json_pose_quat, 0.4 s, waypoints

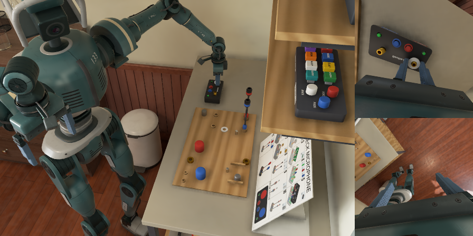R 321 -265 533, 0 0 -100, 0 -100 0, 110. L 213 684 55, 0 1 -100, -55 84 1, 29. Base. Camera 931 -518 1152, -46 55 -69, 80 59 -6
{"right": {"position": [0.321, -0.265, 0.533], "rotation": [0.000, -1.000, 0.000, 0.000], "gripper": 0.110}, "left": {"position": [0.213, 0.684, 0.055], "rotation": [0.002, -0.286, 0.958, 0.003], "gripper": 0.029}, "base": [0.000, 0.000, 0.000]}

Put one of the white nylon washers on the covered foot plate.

{"left": {"position": [0.214, 0.684, 0.046], "gripper": 0.021}}
